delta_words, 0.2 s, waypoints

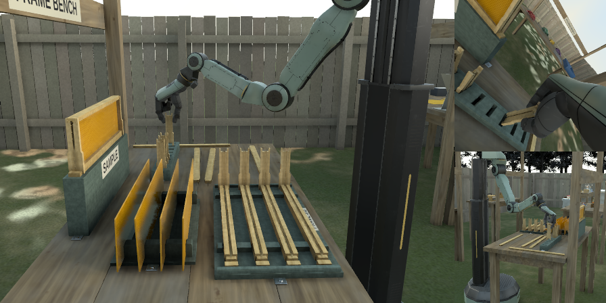R -238 281 1576, -2 97 24, -100 -1 -4, 11, tips 19 33 148, 21 74 150, 8 52 77, -13 50 68. Base. Camera 440, 0 26 97, 100 0 0

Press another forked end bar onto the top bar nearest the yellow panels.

R right 13 up 17 near 28 tipaway 0 close 11t502518495i503482494m500500499r500501499 B500500500
